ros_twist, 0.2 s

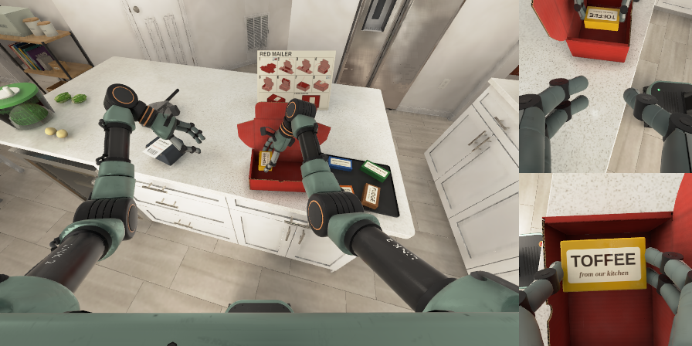R 637 -31 109, 1 40 -92, 100 -4 0, 80, tips 0 -50 146, 12 47 146, -12 46 146. L 613 212 212, 4 -71 -71, -100 -4 -2, 37, tips 0 28 145, 12 -26 147, -12 -26 146. Base. Head 0 52. Camera 131 0 668, 61 0 -79, 0 -100 0

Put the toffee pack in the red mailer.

right_twist: {linear: {x: 0.003, y: -0.002, z: -0.092}, angular: {x: 0.00, y: 0.00, z: 0.00}}
right_gripper: {position: 0.065}
right_thumb: {thumb_x: 0.000, thumb_y: 0.000, thumb_z: 0.000}
right_index: {index_x: 0.000, index_y: 0.000, index_z: 0.000}
right_middle: {middle_x: 0.000, middle_y: 0.000, middle_z: 0.000}
left_twist: {linear: {x: 0.000, y: 0.000, z: 0.000}, angular: {x: 0.00, y: 0.00, z: 0.00}}
left_gripper: {position: 0.037}
left_thumb: {thumb_x: 0.000, thumb_y: 0.000, thumb_z: 0.000}
left_index: {index_x: 0.000, index_y: 0.000, index_z: 0.000}
left_middle: {middle_x: 0.000, middle_y: 0.000, middle_z: 0.000}
cmd_vel: {linear: {x: 0.000, y: 0.000}, angular: {z: 0.00}}
head: {pan: 0.00, tilt: 0.00}
